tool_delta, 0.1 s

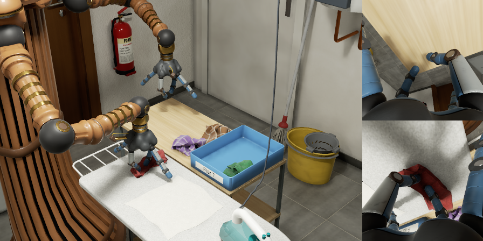R -186 1224 1678, -2 100 3, 61 -1 80, 23, tips 0 -21 179, 143 0 161, 0 21 179, -143 0 160. L -86 1145 2161, 0 100 0, -50 0 -87, 34, tips 0 27 179, 146 0 157, 0 -27 179, -146 0 158. Base. Camera 2124, -1 52 86, 100 2 0

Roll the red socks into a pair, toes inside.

R500500503500500500499t500502500i504500496m500498500r497500497 L500500500500500500501i500500500m500500500r500500500 B500500500
